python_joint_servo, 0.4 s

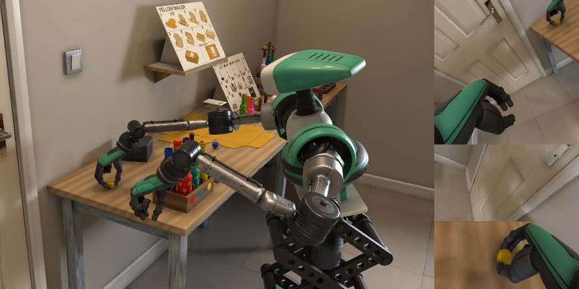R joints 87 21 -66 50 62 -55 7, 755 -134 26, 0 0 -100, 94 34 0, 25, tips 15 25 125, 24 65 125, 7 65 125, -9 41 65, -21 39 59. L joints 68 77 -33 101 87 -75 -2, 552 379 192, 0 1 -100, -93 36 0, 13, tips 15 -33 124, 24 -61 125, 6 -61 125, -10 -40 66, -21 -40 59. Torso joints 150. Base. Camera 432 1471 822, -4 -93 -36, -100 2 5
right.servo_j([1.513, 0.364, -1.157, 0.874, 1.091, -0.964, 0.114])
right.gripper.move(0.025)
right.move_thumb(0.015, 0.025, 0.125)
right.move_index(0.024, 0.065, 0.125)
right.move_middle(0.007, 0.065, 0.125)
right.move_ring(-0.009, 0.041, 0.065)
right.move_little(-0.021, 0.039, 0.059)
left.servo_j([1.184, 1.345, -0.583, 1.761, 1.519, -1.301, -0.038])
left.gripper.move(0.013)
left.move_thumb(0.015, -0.033, 0.124)
left.move_index(0.024, -0.061, 0.125)
left.move_middle(0.006, -0.061, 0.125)
left.move_ring(-0.010, -0.040, 0.066)
left.move_little(-0.021, -0.040, 0.059)
torso.move(0.150)
base.move(0.000, 0.000, 0.000)

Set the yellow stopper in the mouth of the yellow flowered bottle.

right.servo_j([1.536, 0.377, -1.146, 0.901, 1.093, -1.002, 0.123])
right.gripper.move(0.008)
right.move_thumb(0.017, 0.041, 0.121)
right.move_index(0.023, 0.057, 0.123)
right.move_middle(0.005, 0.058, 0.122)
right.move_ring(-0.010, 0.041, 0.061)
right.move_little(-0.020, 0.040, 0.055)
left.servo_j([1.184, 1.346, -0.583, 1.762, 1.519, -1.301, -0.038])
